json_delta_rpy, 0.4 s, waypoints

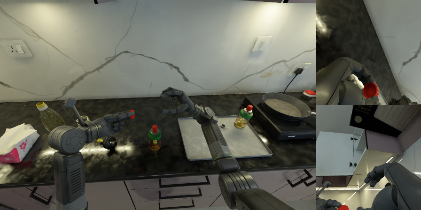R 499 -56 276, -24 97 0, 44 11 89, 50, tips 15 14 124, 23 79 126, 6 79 125, -10 40 66, -21 39 60. L 463 89 255, 41 -91 -3, -66 -32 68, 27, tips 15 -24 125, 24 -65 126, 6 -68 125, -10 -42 56, -22 -41 51. Base. Head -3 40. Camera 77 -5 624, 76 -4 -64, -5 -100 0

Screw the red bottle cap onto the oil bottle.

{"right": {"position": {"x": 0.1, "y": -0.1, "z": 0.0}, "thumb": {"thumb_x": 0.1, "thumb_y": 0.5, "thumb_z": 0.0}, "index": {"index_x": 0.0, "index_y": -0.1, "index_z": 0.0}, "ring": {"ring_x": 0.0, "ring_y": 0.0, "ring_z": -0.3}, "little": {"little_x": -0.6, "little_y": 0.1, "little_z": -0.5}}, "left": {"position": {"x": 5.2, "y": -21.6, "z": 20.1}, "rotation": {"roll": -9.5, "pitch": -4.4, "yaw": -1.8}, "grip": 0.12, "thumb": {"thumb_x": 2.3, "thumb_y": -17.7, "thumb_z": -4.2}, "index": {"index_x": -1.7, "index_y": 10.2, "index_z": -3.1}, "middle": {"middle_x": -0.2, "middle_y": 5.3, "middle_z": -1.8}, "ring": {"ring_x": -0.5, "ring_y": 0.4, "ring_z": 0.4}, "little": {"little_x": 0.7, "little_y": 0.7, "little_z": 0.5}}, "head": {"pan": 0.1, "tilt": -0.1}}
